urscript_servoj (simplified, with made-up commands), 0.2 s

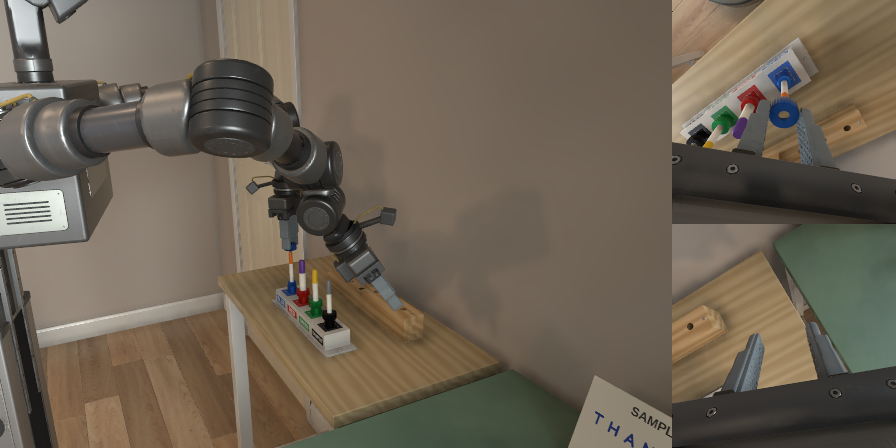R joints 104 39 -125 103 -48 -27 -25, 641 -318 176, 57 -6 -82, -11 -99 0, 45. L joints 101 7 -112 92 -69 10 138, 526 68 169, 0 0 -100, 59 81 0, 29. Torso joints 784. Base. Camera 326 -1184 582, 23 93 -28, 97 -25 -2
right: servoj([1.8154, 0.6837, -2.1850, 1.7955, -0.8377, -0.4777, -0.4403])
right: rq_move(151)
left: servoj([1.7646, 0.1255, -1.9589, 1.5992, -1.1986, 0.1787, 2.4132])
left: rq_move(187)
set_torso([0.784])
set_base([0.000, 0.000, 0.0000])

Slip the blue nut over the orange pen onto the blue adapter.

right: servoj([1.8148, 0.6842, -2.1852, 1.7941, -0.8366, -0.4770, -0.4422])
left: servoj([1.7425, 0.1217, -1.9674, 1.5877, -1.1893, 0.1610, 2.4062])
left: rq_move(194)
set_base([0.000, 0.000, 0.0002])
